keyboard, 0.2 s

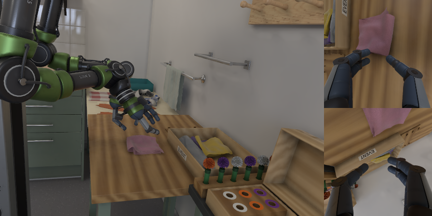R 7 323 878, 66 65 38, -16 -38 91, 43, tips 0 -31 145, 12 30 147, -12 30 147. L -99 387 1034, 47 83 -31, -88 42 -21, 36, tips 0 27 146, 12 -26 147, -12 -26 147. Camera 455, 3 28 96, 99 -10 0

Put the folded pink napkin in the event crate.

R> a13 f3 s2 i6 e3 j2 L> f1 s3 i1 q1 j1
